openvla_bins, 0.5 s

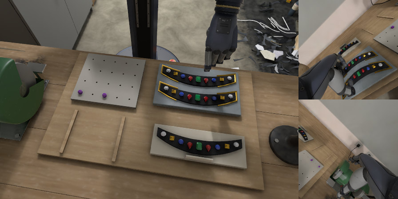R -326 -235 416, 0 50 87, 0 87 -50, 96, tips 15 -12 123, 21 106 124, 4 106 125, -13 107 122, -28 104 102. L 168 -113 602, 0 49 87, 20 -85 48, 29, tips 16 -16 107, 16 -77 107, 7 -43 74, -10 -40 64, -21 -38 58. Camera 585, 0 -50 -87

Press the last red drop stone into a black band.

128 128 128 128 128 128 255 128 128 128 128 128 128 128 128 128 128 128 128 128 128 128 161 103 101 128 128 128 78 128 128 128 128 128 128 128 128 128 128 128 129 128 128 128
